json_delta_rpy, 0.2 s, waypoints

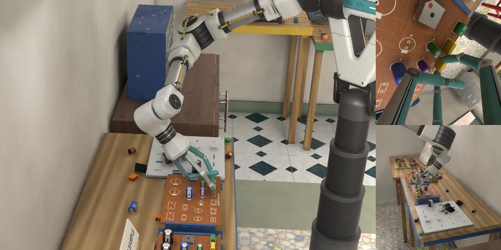R 409 -213 50, -40 50 -77, -55 54 63, 42, tips 0 46 164, 16 6 198, -18 7 198. Base. Camera 1498 844 1033, -61 -65 -45, -74 67 2

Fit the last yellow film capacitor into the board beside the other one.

{"arm": {"position": {"x": 1.6, "y": 1.1, "z": -4.2}, "rotation": {"roll": 0.6, "pitch": -0.4, "yaw": -0.4}, "grip": 0.16, "thumb": {"thumb_x": 0.0, "thumb_y": 0.0, "thumb_z": -0.8}, "index": {"index_x": -14.9, "index_y": -0.7, "index_z": -4.0}, "middle": {"middle_x": 15.0, "middle_y": -2.9, "middle_z": -4.0}}, "base": {"forward": 0.0, "left": -0.2, "turn_left": 0.0}}
